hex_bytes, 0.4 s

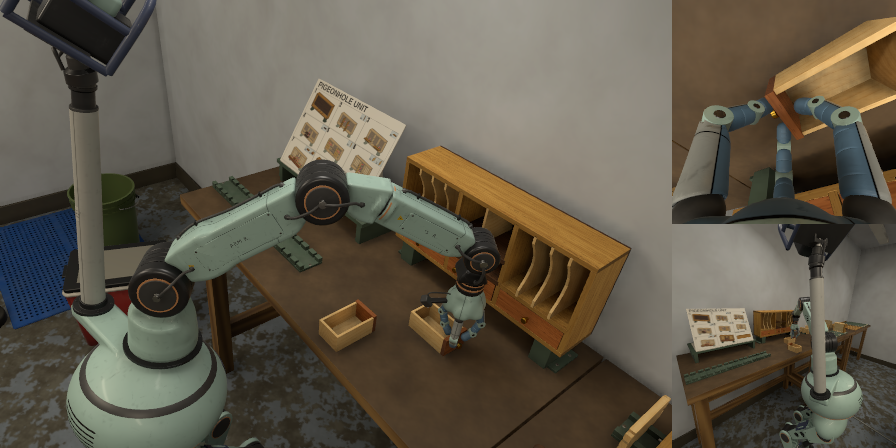R 328 895 861, -1 100 1, 40 0 91, 27, tips 0 -22 146, 19 11 147, -18 11 146. Base. Camera 943, 3 57 82, 100 -6 0

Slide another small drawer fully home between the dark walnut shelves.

7FE7FC8B0800800800CF3800800800800800800800800800800800800
